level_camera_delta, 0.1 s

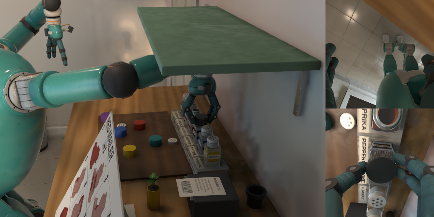R 123 496 1070, -1 100 1, 95 1 31, 36, tips 0 -26 146, 12 27 147, -12 28 147. L -452 421 1524, 0 100 1, 61 1 -79, 126, tips 0 75 145, 12 -74 147, -12 -74 147. Base. Camera 617, 0 40 92, 100 0 0

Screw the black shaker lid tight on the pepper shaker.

R500500500500516500482t500529487i500477492m500477493 L500500500 B500500500
